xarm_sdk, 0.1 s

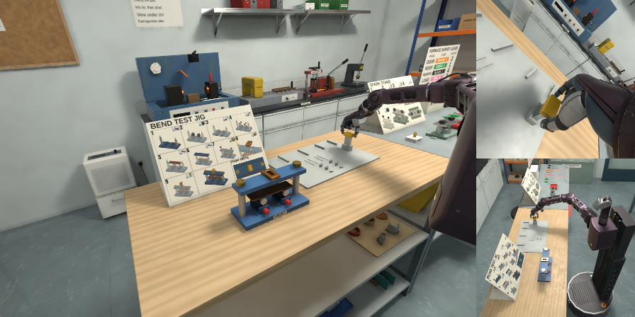R 500 -548 91, 0 0 -100, 98 -20 0, 33, tips 13 8 105, 13 71 106, 6 37 62, -8 34 55, -18 33 50. Base. Camera 115 511 472, 67 -61 -43, -69 -72 -6
arm.set_servo_cartesian([499.7, -547.8, 90.5, -179.8, -0.2, 78.3])
arm.set_gripper_position(348)
arm.move_thumb(12.6, 8.4, 104.9)
arm.move_index(12.5, 70.9, 105.6)
arm.move_middle(5.6, 37.1, 62.5)
arm.move_ring(-8.4, 33.6, 55.3)
arm.move_little(-17.7, 33.0, 49.7)
base.move(0.0, 0.0, 0.0)

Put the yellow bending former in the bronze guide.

arm.set_servo_cartesian([499.4, -547.4, 88.1, -179.9, 0.0, 78.3])
arm.set_gripper_position(346)
arm.move_thumb(12.5, 8.5, 105.0)
arm.move_index(12.6, 71.1, 105.6)
arm.move_middle(5.6, 37.2, 62.4)
arm.move_little(-17.5, 33.0, 49.8)
base.move(0.1, -0.1, 0.0)
